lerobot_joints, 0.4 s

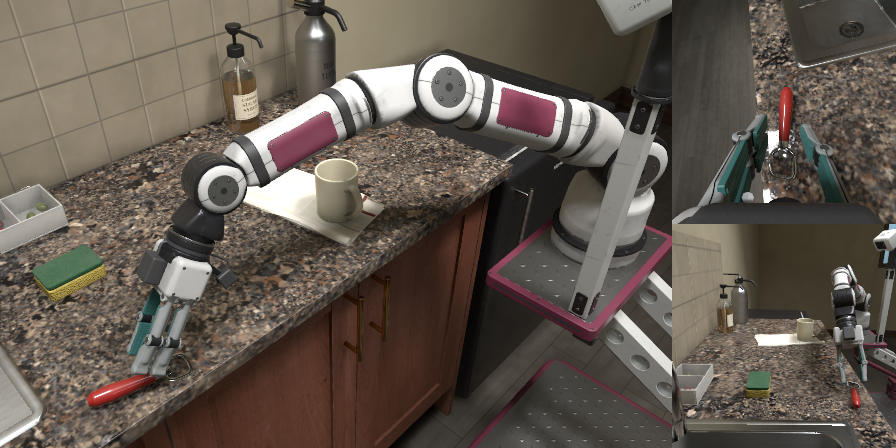R joints -54 62 34 47 -17 41 -6, 579 793 52, -4 61 -79, 97 -15 -17, 42. Torso joints 350. Camera 15 989 669, 57 -56 -60, -71 -71 -1
{"j1.pos": -53.8, "j2.pos": 62.3, "j3.pos": 34.4, "j4.pos": 47.1, "j5.pos": -16.9, "j6.pos": 41.2, "j7.pos": -6.4, "grip.pos": 35, "t1.pos": 349.8}

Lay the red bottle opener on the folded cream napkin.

{"j1.pos": -54.9, "j2.pos": 63.9, "j3.pos": 33.7, "j4.pos": 44.9, "j5.pos": -17.4, "j6.pos": 41.3, "j7.pos": -6.4, "grip.pos": 35, "t1.pos": 349.8}
